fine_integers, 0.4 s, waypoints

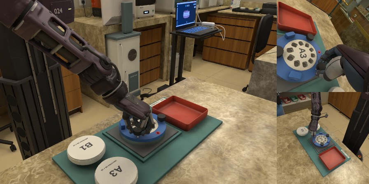R 511 -236 71, -1 0 -100, 94 35 -1, 17, tips 12 24 104, 21 53 105, 4 55 105, -9 36 47, -18 35 43. Base. Camera 699 -678 427, -34 82 -45, 92 39 0
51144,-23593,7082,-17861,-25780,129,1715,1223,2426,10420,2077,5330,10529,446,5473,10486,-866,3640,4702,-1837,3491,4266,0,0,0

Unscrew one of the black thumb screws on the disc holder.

51197,-23616,6775,-17869,-25778,127,2756,1201,1769,10439,2027,5972,10542,443,6113,10547,-880,3661,4697,-1790,3452,4295,6,-6,-1
